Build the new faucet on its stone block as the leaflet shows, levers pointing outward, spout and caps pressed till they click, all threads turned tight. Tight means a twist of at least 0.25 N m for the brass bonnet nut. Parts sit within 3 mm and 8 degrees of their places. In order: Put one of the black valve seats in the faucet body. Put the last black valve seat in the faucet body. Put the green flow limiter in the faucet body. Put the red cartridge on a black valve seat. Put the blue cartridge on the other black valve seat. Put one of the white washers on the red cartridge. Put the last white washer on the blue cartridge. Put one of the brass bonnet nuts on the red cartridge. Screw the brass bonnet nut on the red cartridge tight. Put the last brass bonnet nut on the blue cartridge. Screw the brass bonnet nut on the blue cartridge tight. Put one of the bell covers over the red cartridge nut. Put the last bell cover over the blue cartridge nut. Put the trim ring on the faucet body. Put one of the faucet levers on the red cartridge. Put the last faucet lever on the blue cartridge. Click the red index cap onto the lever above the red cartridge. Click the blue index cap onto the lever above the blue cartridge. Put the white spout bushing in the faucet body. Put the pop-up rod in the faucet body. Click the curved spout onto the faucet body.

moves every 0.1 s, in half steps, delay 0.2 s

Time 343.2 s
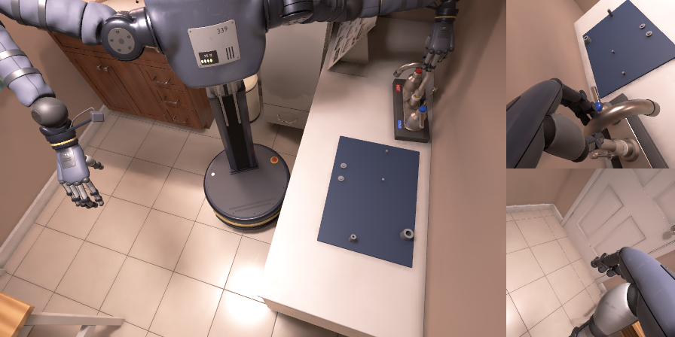C561 R377675336500600500522500402096t515488623i521606624m504606625r487607622l472604602e334578411 L638693455503600499517501598015t515468624i524438625m506437625r490457556l478458551e568657490

L498508500
L498508500
L500508500
L500506500
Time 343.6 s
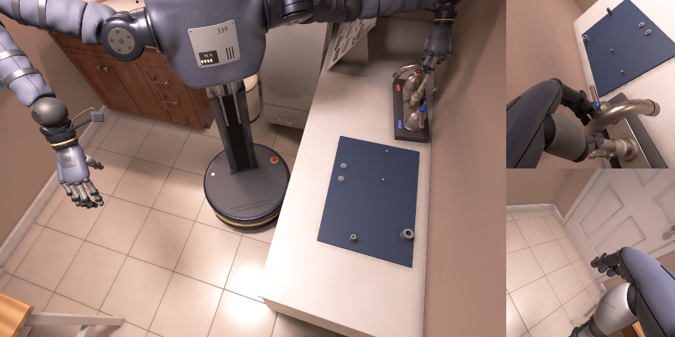C561 R377675336500600500522500402096t515488623i521606624m504606625r487607622l472604602e334578411 L638695455503600499517501598015t515468624i524438625m506437625r490457556l478458551e568657489

L500504500
hold
hold
hold
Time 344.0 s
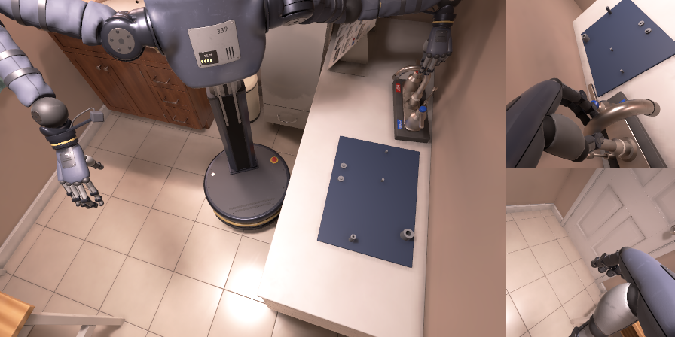C561 R377675336500600500522500402096t515488623i521606624m504606625r487607622l472604602e334578411 L638697455503600499517501598015t515468624i524438625m506437625r490457556l478458551e568658489

L498500500t501486496i499507498m500507498
Lt500499500i500501500m500501500
Lt500501500i500498500m500499500
Lt500502500i500497500m500497500
Lt500503500i500496500m500496500
Lt500509500i500493500m500492500r500501502l500501501
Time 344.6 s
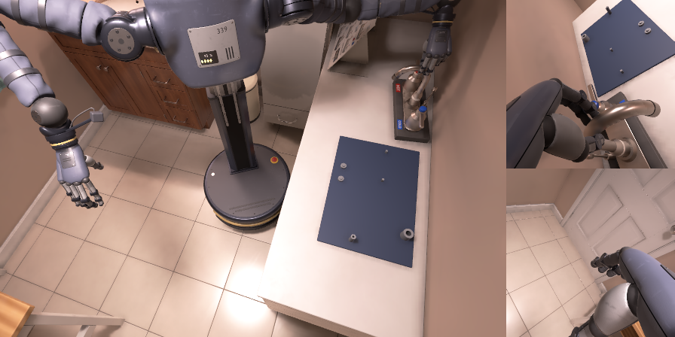C561 R377675336500600500522500402096t515488623i521606624m504606625r487607622l472604602e334578411 L637697455503600499517501598018t515470625i524436626m506436625r490457556l478458551e568658489

Lm500494500r500502506l501503503
Lt500505500r500501505l500501504
Lr500501503l500501503
Lr500500502l500499504
